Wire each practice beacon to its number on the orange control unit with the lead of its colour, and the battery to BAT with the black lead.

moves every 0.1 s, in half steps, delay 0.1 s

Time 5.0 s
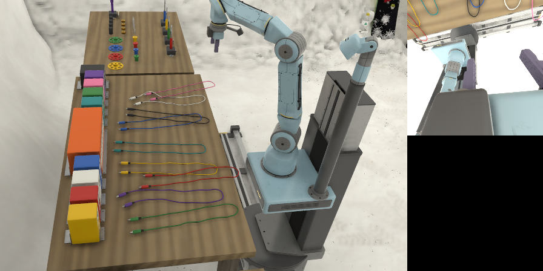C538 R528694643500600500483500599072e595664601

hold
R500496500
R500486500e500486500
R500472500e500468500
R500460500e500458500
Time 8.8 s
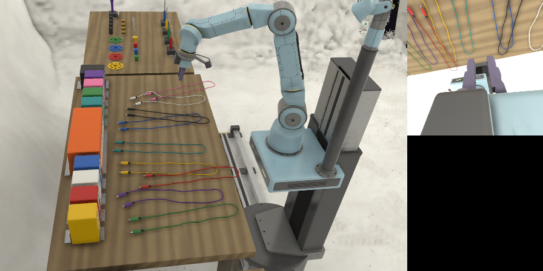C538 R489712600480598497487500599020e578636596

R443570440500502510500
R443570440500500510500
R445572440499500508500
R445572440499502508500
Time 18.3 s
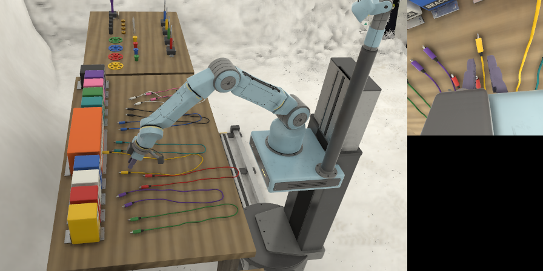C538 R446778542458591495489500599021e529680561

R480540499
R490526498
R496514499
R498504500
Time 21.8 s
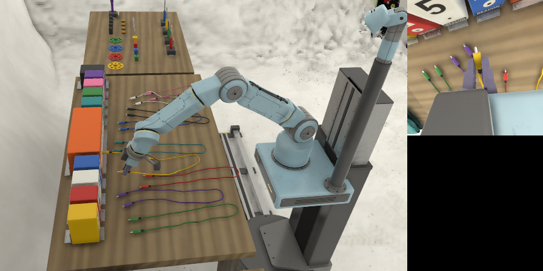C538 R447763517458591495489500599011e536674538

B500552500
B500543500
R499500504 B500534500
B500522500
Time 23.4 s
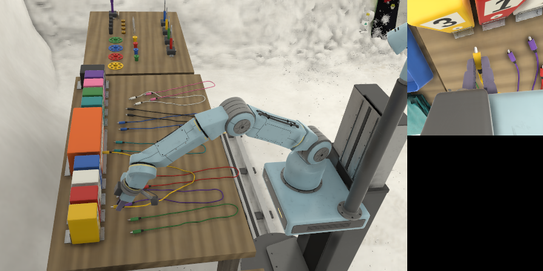C538 R447763473459591494486500599011e538684501

R490498476
hold
hold
hold
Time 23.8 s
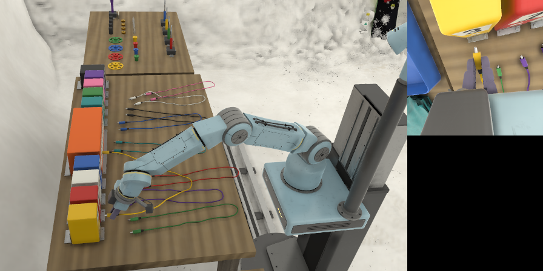C538 R445763469458590493484500599011e538686500

hold
hold
R500500502
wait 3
R498518500500500498500
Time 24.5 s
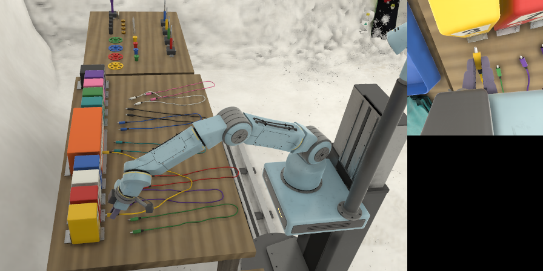C538 R445763469458590493484500599011e537686500

R496540499
R490558498
R486556498
R480538497
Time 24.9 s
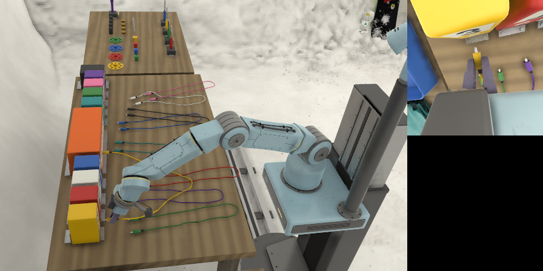C538 R443772469459591493484500599011e534694499

R476516496
R476502496
R476500496
R476500496
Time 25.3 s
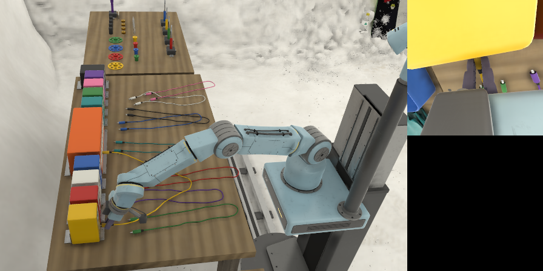C538 R439775468459591493484500599011e531702499

R476500496
R480500499
R484500499
R492502501
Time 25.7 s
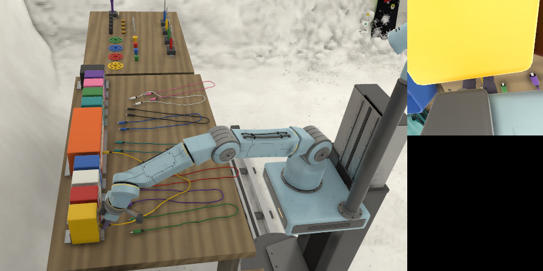C538 R437775468460592494485500599011e530705499

R500502502
R502502500
hold
hold
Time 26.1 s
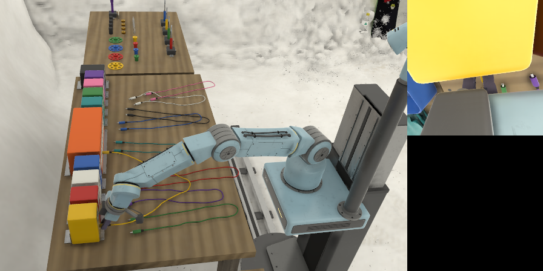C538 R437775468458591493484500599011e531703499

R502502502500500498510
R502502502500500498507
hold
hold
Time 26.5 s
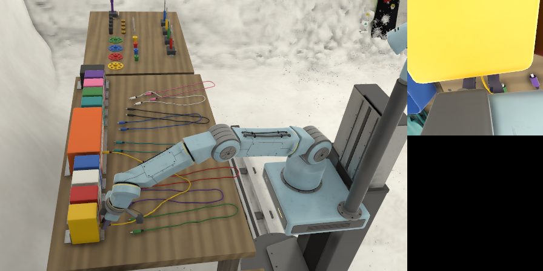C538 R437775468459591493484500599018e531703499

R502498502
R508484501
R518466503
R532448515500500502503
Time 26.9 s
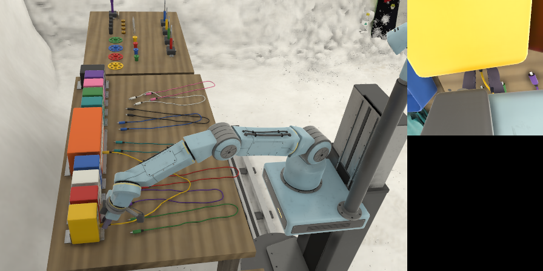C538 R439772468459591493484500599018e532698500

R541444533500498500500
R549464561500496500500
R552486581500496500500
R552498590500496500500
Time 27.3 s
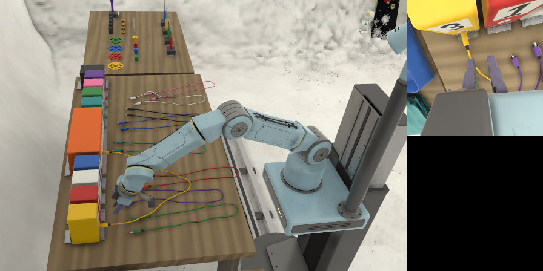C538 R449764480459591492482500598021e539679507

R552500592500496500500
R554502592500496498500
R552500590500494498500
R552500592
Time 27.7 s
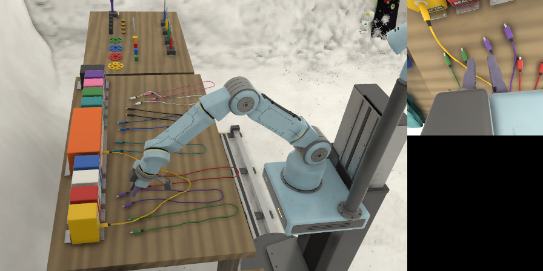C538 R461764500459591491479501598021e544666521

R552500592500496500500
R552500590500494500500
R549500585
R538500565500498500500
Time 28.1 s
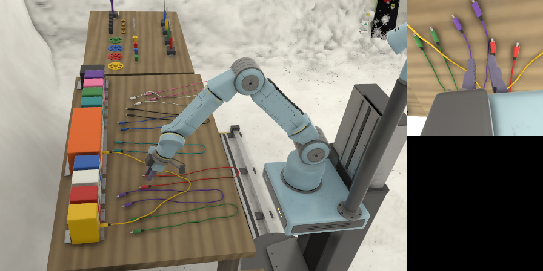C538 R472764520459591489476501597021e549659537

R525500545500498500500
R511500522
R503502507
hold
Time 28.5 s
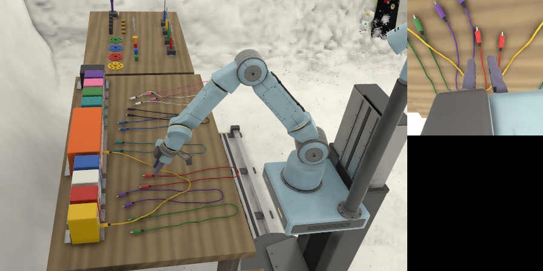C538 R475764526459590489475501597021e551657542

hold
R496518501
R493540503500502500500
R491566503
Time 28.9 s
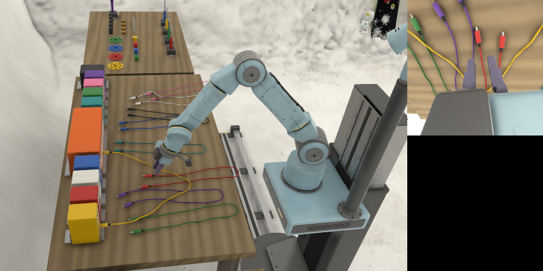C538 R475768526459591489475501597021e548659542

R494578501500502500500
R498572502
R498552500
R493528495
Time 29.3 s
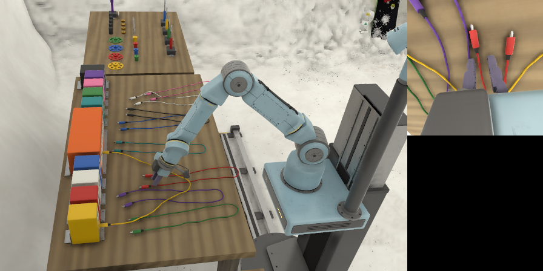C538 R474783527459591489476501597021e540668541

R485514492
R479506491
R473502492
R471504491
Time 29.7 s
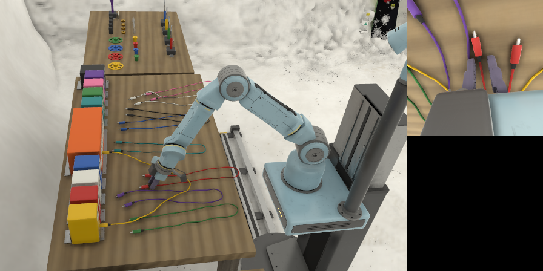C538 R470785525459591489476501597021e538671539

R473504492
R485502495
R492504499500500500500
R496502499
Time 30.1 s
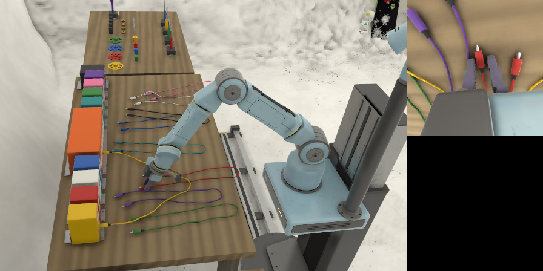C538 R466785524459591490476500597021e536673538

R498502500500500500479
hold
hold
hold
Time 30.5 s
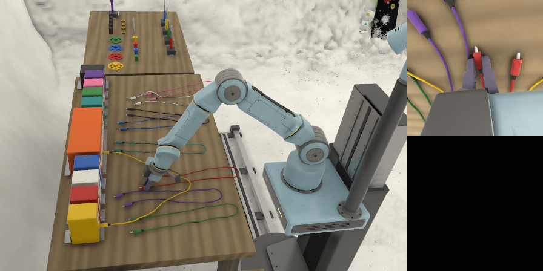C538 R466785524459591490476500597011e536673538

hold
hold
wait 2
R500486498
R500466498
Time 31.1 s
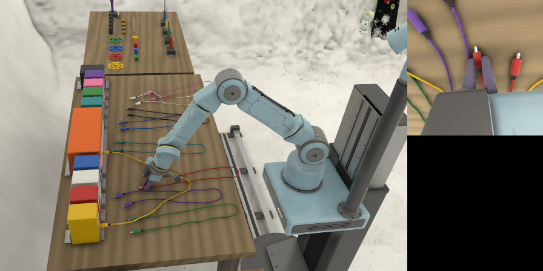C538 R466785524459591490476500597011e536673538

R498438500
R495422495
R485420477500502500500
R473432457
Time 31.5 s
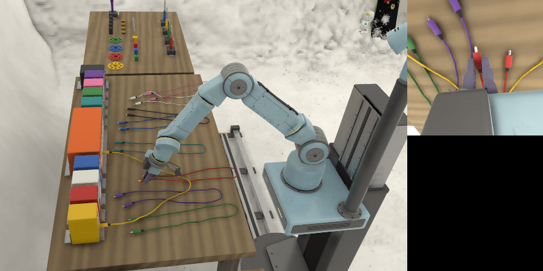C538 R465773523459591490477500597011e541667538

R457458438500504500500
R447482425500506500500
R446496420500506500500
R446500420500504500500
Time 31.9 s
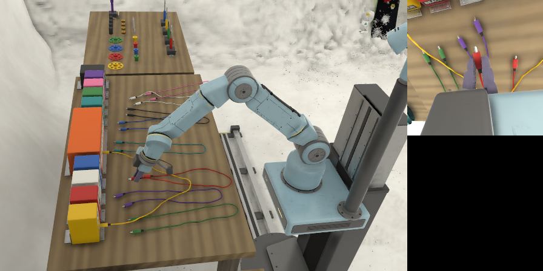C538 R455763508459591491480500598011e541669525

R448500423500504500500
R449502425500506500500
R461502443
R474500463500502502500
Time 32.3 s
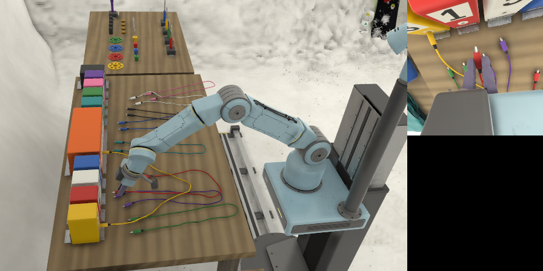C538 R444763492459591493483500599011e536680514

R486498484
hold
R500500500
hold
